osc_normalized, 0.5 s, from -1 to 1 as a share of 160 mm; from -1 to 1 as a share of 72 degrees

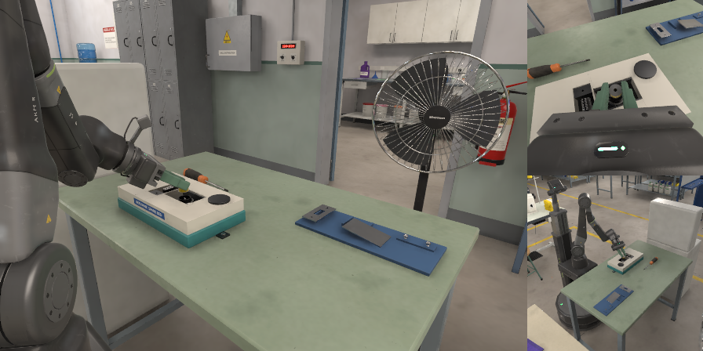R 434 181 93, 80 -21 -56, -25 -97 0, 22. Base. Camera 20 -451 371, 70 63 -33, 67 -74 1

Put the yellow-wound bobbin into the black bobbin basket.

[-0.001, -0.001, -0.007, 0.004, 0.004, 0.005, 0.64, 0.000, 0.000, 0.000]
